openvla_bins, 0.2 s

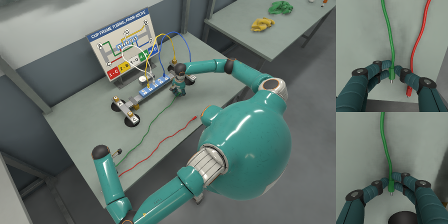R 67 -123 1276, -1 50 87, -77 -56 31, 6, tips 0 -15 144, 12 7 146, -12 10 146. L -292 293 991, -5 52 86, 67 65 -35, 6, tips 0 12 144, 12 -9 146, -12 -12 146. Base. Camera 1040, 1 -53 -85

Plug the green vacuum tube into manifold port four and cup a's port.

129 119 115 126 124 135 0 128 128 128 128 128 128 128 128 128 128 126 126 131 129 123 0 128 128 128 128 128 128 128 128 128 128 128 128
